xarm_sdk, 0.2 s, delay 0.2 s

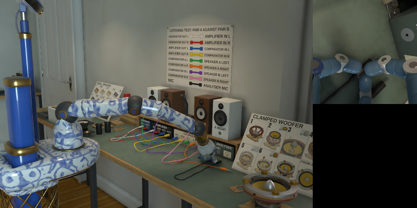R 683 -388 7, 57 11 -81, 55 -78 29, 8, tips 0 -13 132, 8 4 130, -12 8 133. Base. Camera -592 -1452 642, 63 75 -20, 77 -64 0
arm.set_servo_cartesian([682.8, -387.8, 7.3, 160.5, -30.5, 45.3])
arm.set_gripper_position(48)
arm.move_thumb(0.0, -13.3, 132.5)
arm.move_index(7.5, 4.2, 130.2)
arm.move_middle(-11.7, 8.0, 132.6)
base.move(0.0, 0.0, 0.0)

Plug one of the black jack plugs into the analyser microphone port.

arm.set_servo_cartesian([685.2, -384.3, 30.0, 159.5, -31.5, 44.2])
arm.set_gripper_position(0)
arm.move_thumb(0.0, -9.8, 130.3)
arm.move_index(8.2, 4.8, 131.8)
arm.move_middle(-8.2, 3.0, 129.5)
